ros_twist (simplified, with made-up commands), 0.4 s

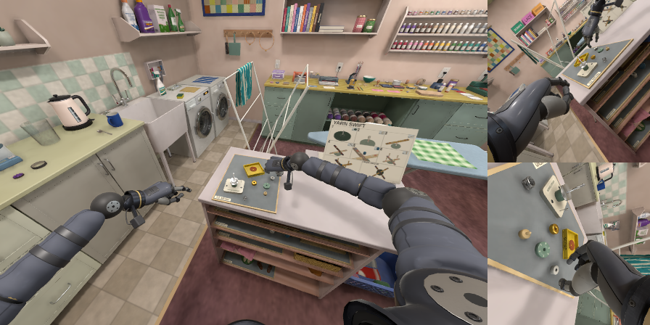R 657 -343 56, 38 -32 -87, 64 77 0, 21, tips 15 22 124, 15 72 125, 6 44 74, -10 40 66, -21 39 60. L 585 113 99, 20 -29 -94, -54 77 -35, 0, tips 33 -78 95, 29 -109 121, 6 -40 64, -9 -37 59, -22 -37 54. Base. Head -17 40. Camera 131 -25 629, 73 -23 -64, -29 -96 0

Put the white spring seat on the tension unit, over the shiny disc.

right_twist: {linear: {x: 0.002, y: 0.000, z: -0.060}, angular: {x: 0.00, y: 0.00, z: 0.00}}
right_gripper: {position: 0.021}
right_thumb: {thumb_x: 0.000, thumb_y: 0.000, thumb_z: 0.000}
right_index: {index_x: 0.000, index_y: 0.000, index_z: 0.000}
right_middle: {middle_x: 0.000, middle_y: 0.000, middle_z: 0.000}
right_ring: {ring_x: 0.000, ring_y: 0.000, ring_z: 0.000}
right_little: {little_x: 0.000, little_y: 0.000, little_z: 0.000}
left_twist: {linear: {x: 0.000, y: 0.000, z: 0.000}, angular: {x: 0.00, y: 0.00, z: 0.00}}
left_gripper: {position: 0.000}
left_thumb: {thumb_x: 0.000, thumb_y: 0.000, thumb_z: 0.000}
left_index: {index_x: 0.000, index_y: 0.000, index_z: 0.000}
left_middle: {middle_x: 0.000, middle_y: 0.000, middle_z: 0.000}
left_ring: {ring_x: 0.000, ring_y: 0.000, ring_z: 0.000}
left_little: {little_x: 0.000, little_y: 0.000, little_z: 0.000}
cmd_vel: {linear: {x: 0.000, y: 0.000}, angular: {z: 0.000}}
head: {pan: 0.00, tilt: 0.00}
